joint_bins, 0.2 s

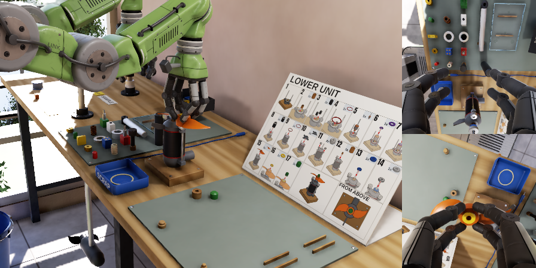R joints -17 16 40 57 109 160 16, 541 -61 198, -9 -3 -100, -34 94 0, 10, tips 19 -12 146, 18 13 147, -18 13 146, -18 -13 146. L joints 5 2 63 49 119 149 -66, 549 239 224, 0 0 -100, 100 0 0, 65, tips 19 41 146, 18 -41 147, -18 -41 147, -18 41 147. Torso joints 817. Base. Camera 20 -906 555, 52 77 -38, 84 -55 4

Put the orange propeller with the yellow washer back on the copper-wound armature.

119 140 139 109 117 140 127 0 128 127 128 128 129 128 128 129 128 128 127 128 128 128 128 128 128 128 128 132 128 128 128 128 128 128 128 128 128 128 128 128 128 128 128 128
